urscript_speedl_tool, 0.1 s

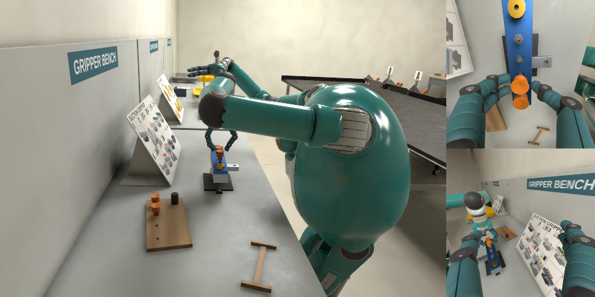R -68 157 1318, -41 13 -90, -91 -3 41, 126, tips 0 -75 146, 12 74 147, -12 74 147. L 8 379 1036, -2 100 -4, 100 2 -2, 33, tips 0 25 146, 12 -24 146, -12 -24 147. Base. Camera 536, 2 35 94, 100 -5 0

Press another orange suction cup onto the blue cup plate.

speedl(in_tool([0.000, 0.000, 0.000, 0.00, 0.00, 0.00]), a=5) # right
rq_move(0) # right
set_thumb([0.000, 0.000, 0.000]) # right
set_index([0.000, 0.000, 0.000]) # right
set_middle([0.000, 0.000, 0.000]) # right
speedl(in_tool([0.000, 0.000, 0.000, 0.00, 0.00, 0.00]), a=5) # left
rq_move(189) # left
set_thumb([0.000, 0.000, 0.000]) # left
set_index([0.000, 0.000, 0.000]) # left
set_middle([0.000, 0.000, 0.000]) # left
set_base([0.000, 0.000, 0.00])
